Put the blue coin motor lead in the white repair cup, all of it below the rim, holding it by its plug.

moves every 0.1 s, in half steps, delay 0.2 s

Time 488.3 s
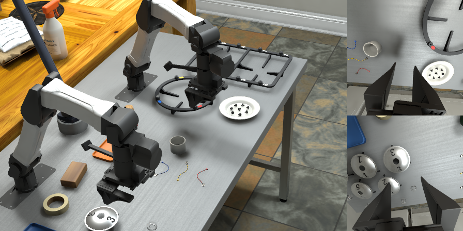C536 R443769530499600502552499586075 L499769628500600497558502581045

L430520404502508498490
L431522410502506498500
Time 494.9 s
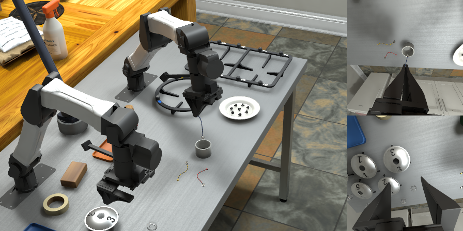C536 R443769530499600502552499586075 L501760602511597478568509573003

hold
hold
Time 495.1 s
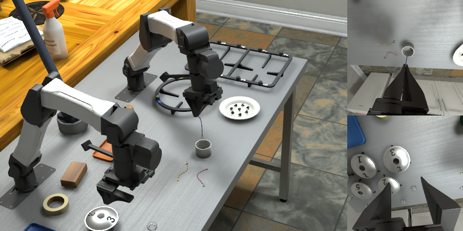C536 R443769530499600502552499586075 L501760602511597478568509573003

hold
L502506500500502502500
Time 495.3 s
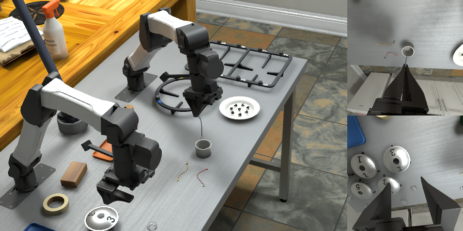C536 R443769530499600502552499586075 L501760602511597478568509573003

L502506502
L500518506
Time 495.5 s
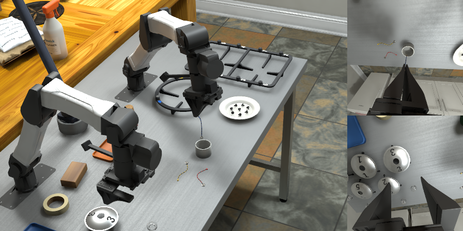C536 R443769530499600502552499586075 L501760602512597478568509573003

L495530510502500502500
L483532513504500502500
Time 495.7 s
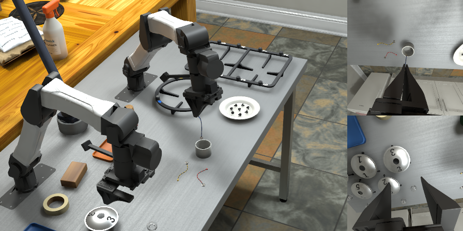C536 R443769530499600502552499586075 L501761602512597478568509573003

L475524513502500500500
L477522511502498498500
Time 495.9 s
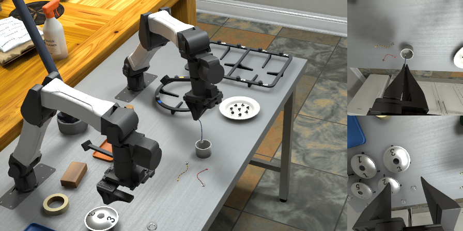C536 R443769530499600502552499586075 L500765603510597480568508573003

L486526505502500498500
L508534498506500500500
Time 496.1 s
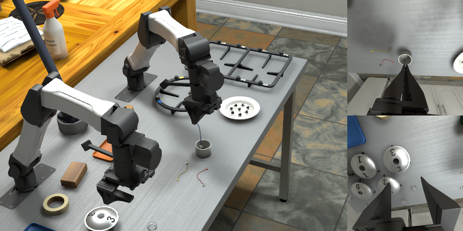C536 R443769530499600502552499586075 L498770604509598483567507574003

L526536496510500503500
L535542484510500503500
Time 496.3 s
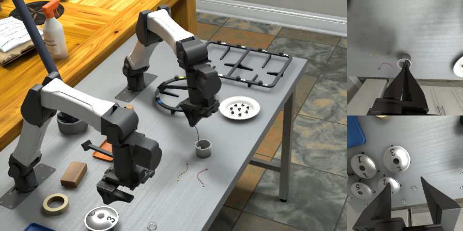C536 R443769530499600502552499586075 L497773605509598485567506574003

L539546482510500503500
L533548488512500505500
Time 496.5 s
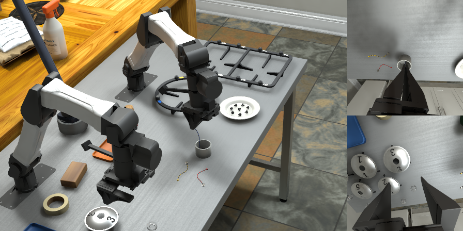C536 R443769530499600502552499586075 L498775604508599487567505574003

L525548491
L516540495506500500500
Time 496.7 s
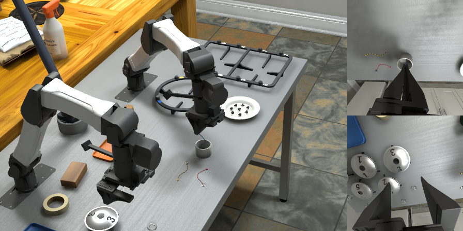C536 R443769530499600502552499586075 L502779602507599488567504574003

L510530499500500498500
L508526500
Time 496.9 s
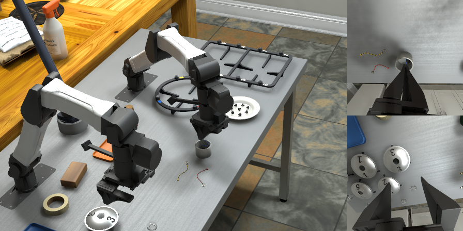C536 R443769530499600502552499586075 L504783600506599491567503574003

L504528504
L504512504
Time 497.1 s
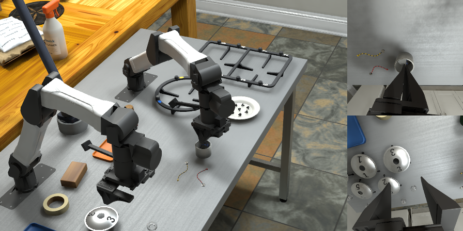C536 R443769530499600502552499586075 L504785599506599490567503574003

L506500500
hold
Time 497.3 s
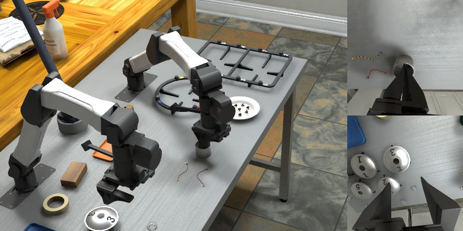C536 R443769530499600502552499586075 L504790600505600492567503574003

L508492502498500496500
hold
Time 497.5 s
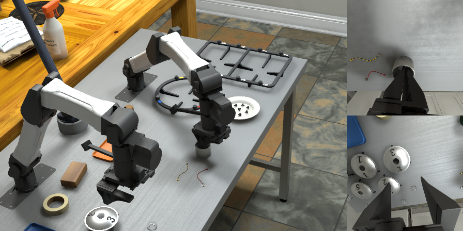C536 R443769530499600502552499586075 L504791600505600492567503574003

hold
hold
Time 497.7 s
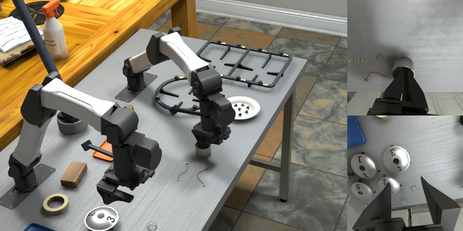C536 R443769530499600502552499586075 L504791600505600492567502574003

L506486498496500496510
L506486498496500496507
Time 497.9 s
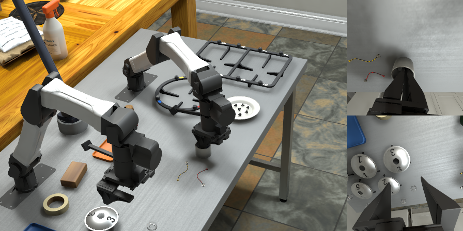C536 R443769530499600502552499586075 L504791600505600492567502574003

hold
hold
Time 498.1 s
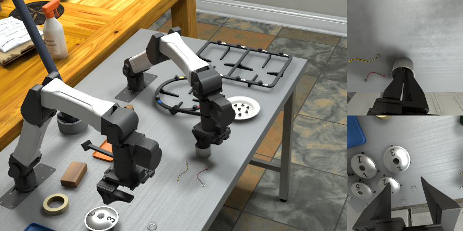C536 R443769530499600502552499586075 L504791600505600492567503574012

hold
L504480500
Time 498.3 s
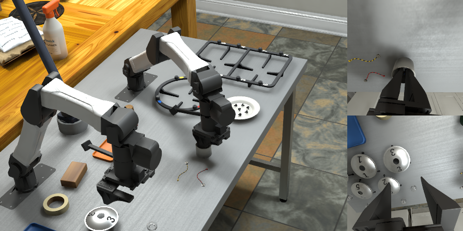C536 R443769530499600502552499586075 L504791600505600492567503574009

L502470498
L504456498496500494500
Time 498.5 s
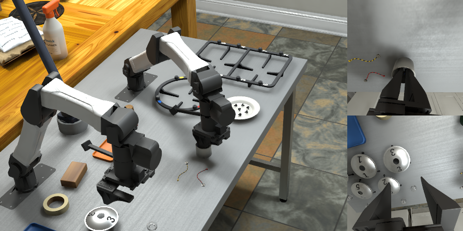C536 R443769530499600502552499586075 L504791600505600492567502574009

L506436494492500492504
L514416493489500489500
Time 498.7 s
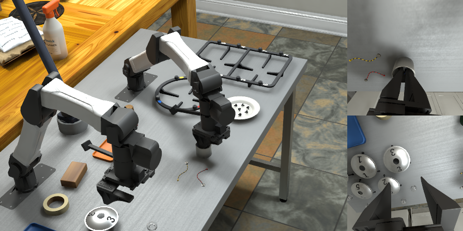C536 R443769530499600502552499586075 L503791600505600492567502574009

L522398497485500487517
L536396508483500487500
